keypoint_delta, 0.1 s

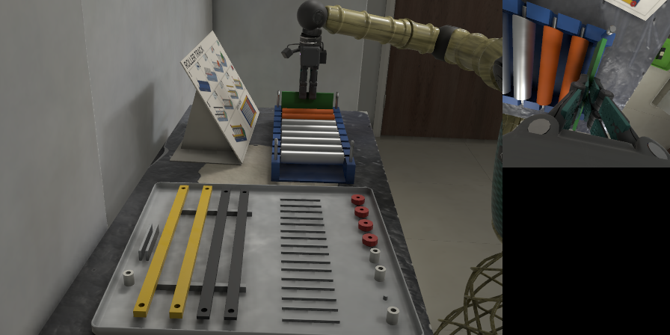R 175 475 1612, 0 100 1, 6 -1 100, 6. Base. Camera 1335, 0 41 91, 100 -1 0

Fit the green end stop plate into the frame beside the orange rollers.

R501515501499499503498500492
